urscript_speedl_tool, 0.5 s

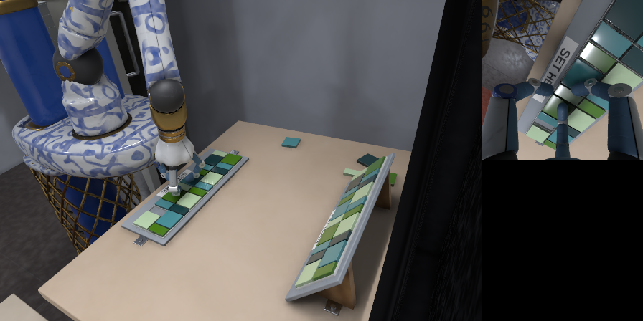R -215 503 676, -12 99 9, 85 15 -50, 31, tips 0 -24 132, 20 12 133, -20 12 132. Base. Camera 523, -6 55 83, 99 12 0

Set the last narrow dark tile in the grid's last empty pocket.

speedl(in_tool([0.052, 0.043, -0.041, -0.02, 0.00, -0.07]), a=5)
rq_move(133)
set_thumb([0.000, -0.040, 0.027])
set_index([0.031, 0.019, 0.026])
set_middle([-0.038, 0.024, 0.030])
set_base([0.000, 0.000, 0.000])
